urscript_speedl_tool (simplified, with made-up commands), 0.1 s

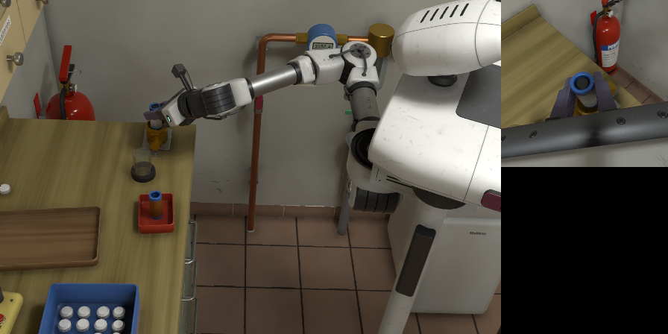R -193 1050 1325, -72 54 44, 52 -1 86, 26. Base. Camera 1142, 3 68 73, 100 -4 0

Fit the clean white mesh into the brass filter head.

speedl(in_tool([0.000, 0.000, 0.000, 0.00, 0.00, 0.00]), a=5)
rq_move(216)
set_base([0.000, 0.000, 0.00])
